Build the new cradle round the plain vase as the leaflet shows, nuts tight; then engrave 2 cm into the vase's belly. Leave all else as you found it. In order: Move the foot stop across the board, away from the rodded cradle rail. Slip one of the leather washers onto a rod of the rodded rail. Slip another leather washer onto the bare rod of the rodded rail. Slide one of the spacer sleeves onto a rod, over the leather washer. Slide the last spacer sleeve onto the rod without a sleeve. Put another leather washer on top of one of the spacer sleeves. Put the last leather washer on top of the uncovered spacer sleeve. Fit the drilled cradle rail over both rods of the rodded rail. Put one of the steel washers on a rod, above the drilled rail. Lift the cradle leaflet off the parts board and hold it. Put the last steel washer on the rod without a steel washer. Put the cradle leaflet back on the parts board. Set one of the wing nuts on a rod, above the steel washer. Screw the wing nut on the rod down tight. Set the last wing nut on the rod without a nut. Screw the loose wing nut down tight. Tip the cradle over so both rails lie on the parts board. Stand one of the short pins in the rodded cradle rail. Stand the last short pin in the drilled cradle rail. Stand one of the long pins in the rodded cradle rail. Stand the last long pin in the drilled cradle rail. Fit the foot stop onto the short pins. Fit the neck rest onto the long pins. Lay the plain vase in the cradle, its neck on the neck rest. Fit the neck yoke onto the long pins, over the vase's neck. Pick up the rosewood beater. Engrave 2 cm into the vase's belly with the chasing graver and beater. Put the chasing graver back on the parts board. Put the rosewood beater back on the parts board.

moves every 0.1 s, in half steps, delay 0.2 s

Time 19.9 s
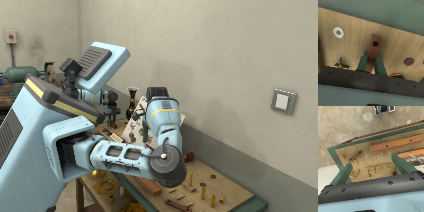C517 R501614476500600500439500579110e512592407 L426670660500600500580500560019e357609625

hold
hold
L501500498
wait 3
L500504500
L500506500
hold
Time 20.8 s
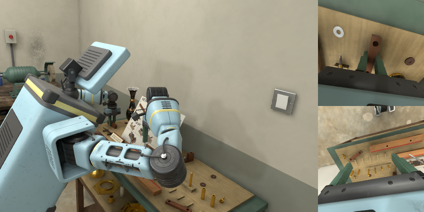C517 R501614476500600500439500579110e512592407 L426670659500600500580500560019e357609625

hold
L500502500500500500513
hold
hold
hold
hold
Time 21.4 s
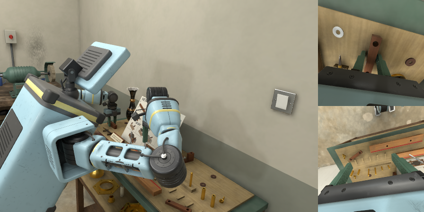C517 R501614476500600500439500579110e512592407 L426671659500600500580500560032e357609625

hold
R518512506500500500460e498498499 L500476497500498500500
R539526515500500500460e498500499 L499450492500494500500
R559542522500500500460e502508504 L495440476500482500500
R572550525500500500460 L489448459500470500500
R576552529501500498472 L487452452500464500500
R578554530 L489456449497464500500
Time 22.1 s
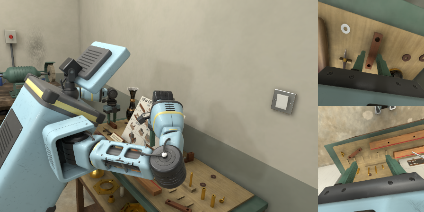C517 R508620479500600500439500579072e512593407 L426663657500600500576500565032e355607625

R580554531 L487460447497464500500
R581554529 L486460449499464502500
R578554530 L487460447500464500500
R578554530e512512534 L487460447500464500500
R580554531 L486460449497464500500
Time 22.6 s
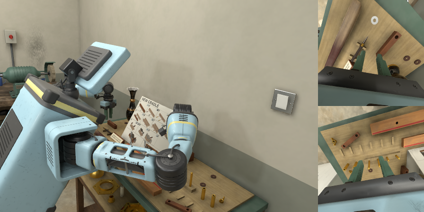C517 R529634487500600500439500579044e515599413 L422651643500600501550500587032e347603624

R580554531501502498500 L488460450497464500500
R580556531 L487462447497464500500
R580554531 L487460447499464502500
R574554529 L486460449499464502500e491482498
R566554526 L488460450497464500500
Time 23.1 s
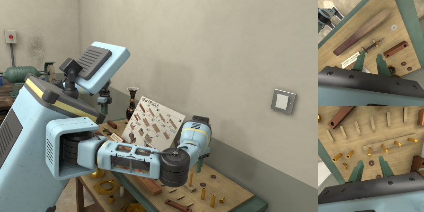C517 R550649495499600500440500580044e518603425 L418640629500600500518500598032e342600624

R542550517 L487460447498464499500
R520542510 L487460447500464500500
R506524502 L486460449499464502500
L487460447497464500500
R500500500 L487460447497464500500
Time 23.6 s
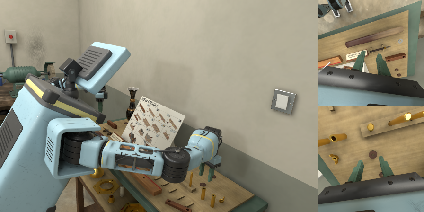C517 R564663500500600500440500580044e519609437 L414629615501600501484499599032e340596623

L486460449499464502500
L488462450499464502500
L489464451499464502500
L492470461500472500500
L494480472500482500500
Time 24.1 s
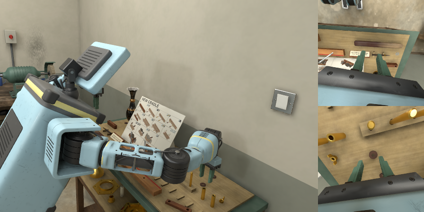C517 R564664500500600501440500580044e519609437 L410617600500600500449500586032e343591623

L495490486497490500500
hold
L499500502500500500500
hold
R499502502 L500500500
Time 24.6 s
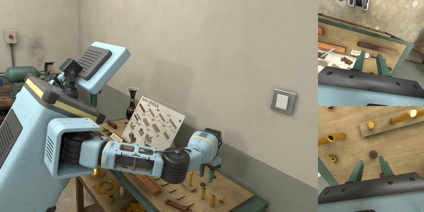C517 R564664500500600501440500580044e519609437 L409614595500600500439500579032e344590623

R495514504498500499500
R490526507
R491530505
R495528504
R499526502499500502500
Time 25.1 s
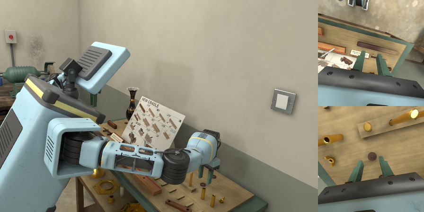C517 R563667501500600500440500580044e519610437 L409614595500600500439500579032e344590623

R500520500
R500510500
hold
hold
R500502500
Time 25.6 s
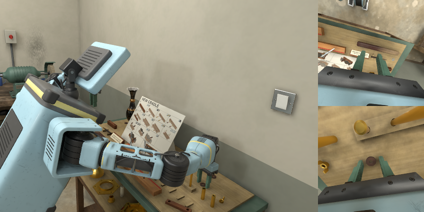C517 R562672501500600499440500580044e519613438 L409614595500600500439500579032e344590623

hold
R500502500
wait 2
R500502500500500500497
hold
R500502500500500500497
hold
R501502498500500500497
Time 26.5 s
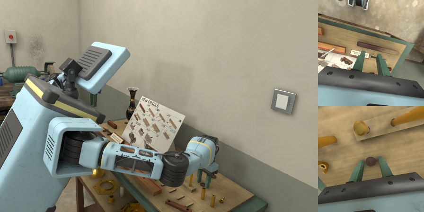C517 R562672502500600500440500580038e519613438 L409614595500600500439500579032e344590623

hold
R500502500498500499497
hold
R500502500500500500497
hold
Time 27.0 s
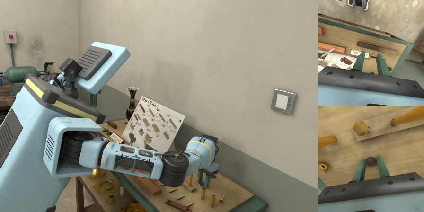C517 R562672501500600499440501580031e519613438 L409614595500600500439500579032e344590623

R500502500500500500497
hold
R500502500500500500497
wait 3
R495480504
R483460509
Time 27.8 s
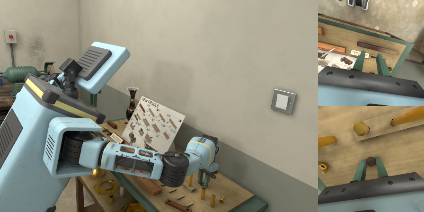C517 R562672502500600500440500580027e519613437 L409614595500600500439500579032e344590623

R458450525
R435452538
R425454546e503482510
R422454546e503480515
R422456546e501484521 Le495496496
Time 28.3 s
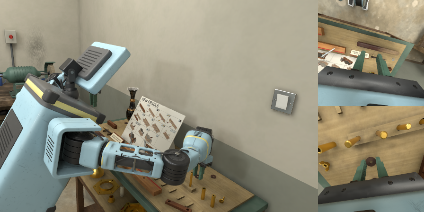C517 R554663506500600500440500580027e519610437 L409614595500600500439500579032e344590623

R422458546e502486527
R422456546
R422458546
R421456547
R421458547
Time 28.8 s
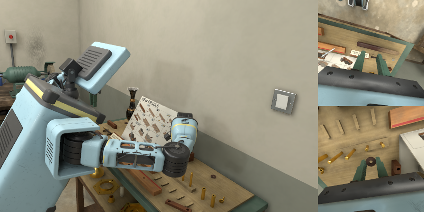C517 R533651519501600500440501580027e520606443 L409614595500600500439500579032e343589623

R422456546
R422456546e494462551
R422456546e491452551
R422456546e486456557
R423458544e483456555
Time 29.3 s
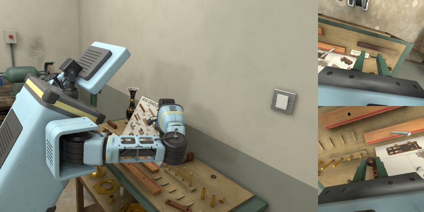C517 R511639531501600500440501580027e519600456 L409614595500600500439500579032e343589623

R427462542e481452551
R446484531e484470541
R468502518
R488506509
hold
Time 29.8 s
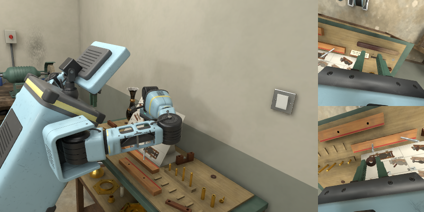C517 R492630542501600499440501580027e515589469 L409614595500600500439500579032e343589623

R500502500
hold
R500502500
R498516496
R496532492498500499500
R496538492
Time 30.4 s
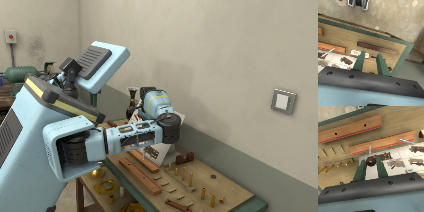C517 R490631543500600500440501580027e514589471 L409614595500600500439500579032e343589623

R496536495498500499500
R497528498
R498520499
R500520500
R500526500
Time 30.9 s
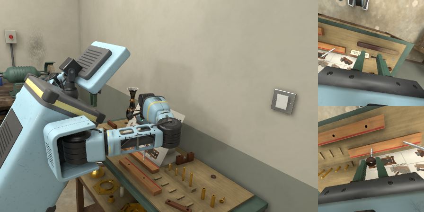C517 R489640542501600498440502580027e515594470 L409614595500600500439500579032e343589623

R500536500
R500544500
R500548500
R500548500e501518498
R500546500
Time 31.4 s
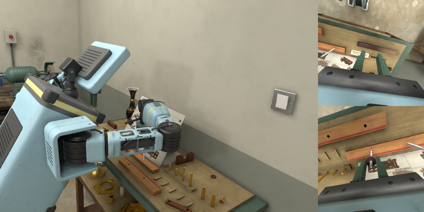C517 R489648542501600498440502580027e515599470 L409614595500600500439500579032e343589623

R500542500
R500534500
R500526500
hold
R500504500
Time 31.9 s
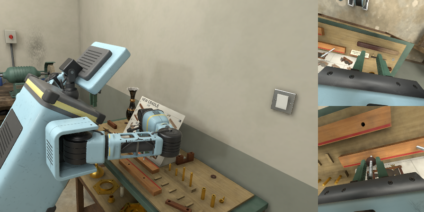C517 R489660542501600498440502580027e515604469 L409614595500600500439500579032e343589623

hold
hold
R500502500500500500513
hold
hold
hold
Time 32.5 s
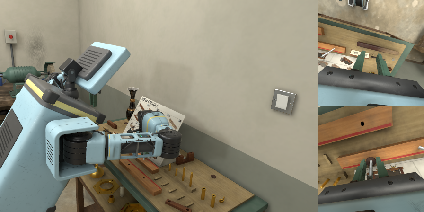C517 R489661542501600499440502580035e515605469 L409614595500600500439500579032e343589623

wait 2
R500476500498500499504
R500448500
R500418500
R503406500501500498500e500446497
R522408501506500495500
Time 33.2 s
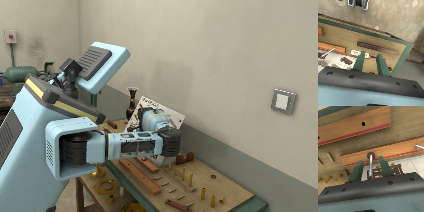C517 R490656542502600498440502580044e515602470 L409614595500600500439500579032e343589623

R546426500509500492500
R574464486507500490500
R592496472506500492500
R596516463505500494500
R597520459504500495500e513512437
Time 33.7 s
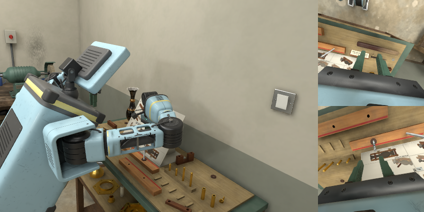C517 R499636541507600503440502580044e516592465 L409614595500600500439500579032e343589623

R596522458504500495500e509506442
R594520459504500495500
R594520459504500495500
R597522459504500495500
R596524463504500495500
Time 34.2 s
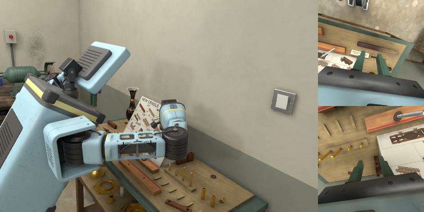C517 R525641530512599507440501580044e520595449 L409614595500600500439500579032e343589623

R597524469504500495500
R599526476
R599528483502500497500e499508504
R600532491502500497500e500508526
R600534498e499512544
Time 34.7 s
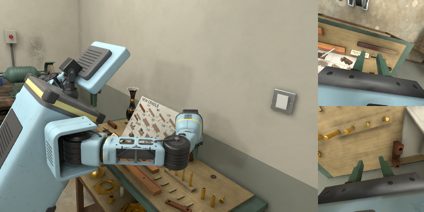C517 R551647521515598510440501580044e520600442 L409614595500600500439500579032e343589623

R592536502501500496500
R585534505
R559538505
R530540503501502498500
R510526503
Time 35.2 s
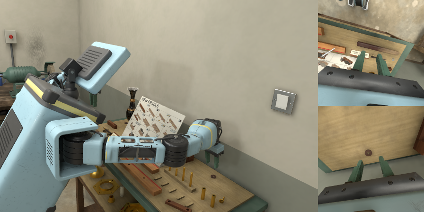C517 R577656520516598512440501580044e519603453 L409614595500600500439500579032e343589623

R502510501
hold
hold
R499516504
R498532506
